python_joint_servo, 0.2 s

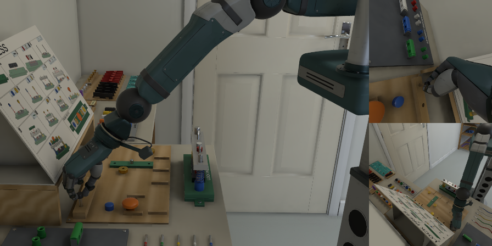R joints -88 78 58 4 -28, 85 738 53, 28 11 -95, -35 94 0, 1, tips 15 35 124, 16 60 125, 7 44 69. Torso joints 770. Base. Camera -768 759 558, 89 -27 -37, -28 -96 3
arm.servo_j([-1.540, 1.360, 1.007, 0.068, -0.487])
arm.gripper.move(0.001)
arm.move_thumb(0.015, 0.035, 0.124)
arm.move_index(0.016, 0.060, 0.125)
arm.move_middle(0.007, 0.044, 0.069)
torso.move(0.770)
base.move(0.000, 0.000, 0.000)

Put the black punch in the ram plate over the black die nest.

arm.servo_j([-1.539, 1.276, 1.083, 0.077, -0.488])
arm.gripper.move(0.000)
arm.move_thumb(0.016, 0.048, 0.120)
arm.move_index(0.017, 0.048, 0.120)
arm.move_middle(0.007, 0.044, 0.067)
